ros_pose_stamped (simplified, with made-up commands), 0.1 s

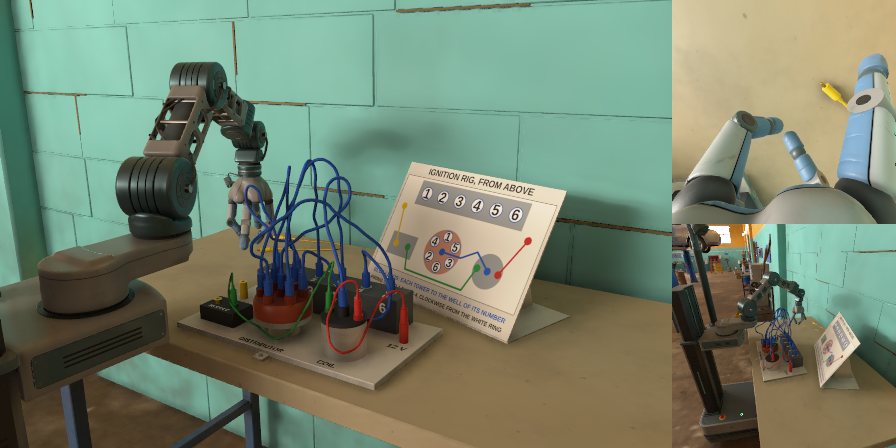R 623 202 53, -6 -3 -100, 62 -79 -1, 7, tips 0 -14 157, 117 0 144, 0 12 157, -117 0 145. Base. Camera -455 -994 529, 73 62 -27, 64 -77 -2
pose: {position: {x: 0.6231, y: 0.2018, z: 0.0529}, orientation: {x: 0.945, y: 0.327, z: -0.034, w: 0.004}}
gripper: {position: 0.0071}
thumb: {thumb_x: 0.0000, thumb_y: -0.0143, thumb_z: 0.1565}
index: {index_x: 0.1169, index_y: 0.0000, index_z: 0.1444}
middle: {middle_x: 0.0000, middle_y: 0.0118, middle_z: 0.1567}
ring: {ring_x: -0.1167, ring_y: 0.0000, ring_z: 0.1445}
base: {forward: 0.0000, left: 0.0000, turn_left: 0.000}

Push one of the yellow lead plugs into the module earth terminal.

pose: {position: {x: 0.6425, y: 0.2072, z: 0.0637}, orientation: {x: 0.867, y: 0.497, z: -0.019, w: -0.001}}
gripper: {position: 0.0284}
thumb: {thumb_x: 0.0000, thumb_y: -0.0242, thumb_z: 0.1572}
index: {index_x: 0.1242, index_y: 0.0000, index_z: 0.1379}
middle: {middle_x: 0.0000, middle_y: 0.0241, middle_z: 0.1575}
ring: {ring_x: -0.1240, ring_y: 0.0000, ring_z: 0.1381}
base: {forward: 0.0001, left: 0.0000, turn_left: 0.000}
